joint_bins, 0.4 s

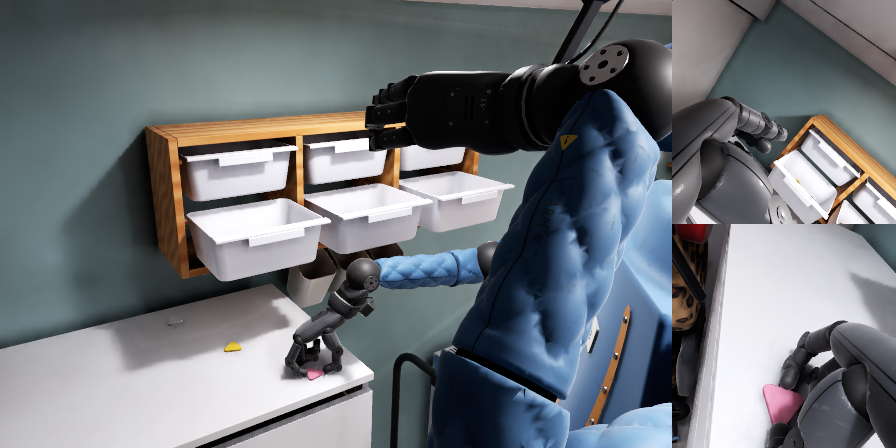R joints 46 36 -51 85 53 -57 22, 571 -181 1207, -7 19 -98, 95 30 -1, 17, tips 17 23 107, 26 68 109, 6 44 68, -13 41 61. L joints 80 35 -13 133 75 -93 117, 348 111 1762, 16 -95 -27, -99 -16 -2, 96, tips 17 13 122, 29 -106 124, 6 -107 125, -18 -107 121. Torso joints 721. Camera 318 675 1827, 22 -92 -32, -97 -24 0

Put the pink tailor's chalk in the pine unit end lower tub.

125 142 138 168 107 119 161 4 128 129 128 127 126 128 128 128 127 128 128 128 128 128 128 129 128 128 129 255 128 128 128 128 128 128 128 128 128 128 128 128 128
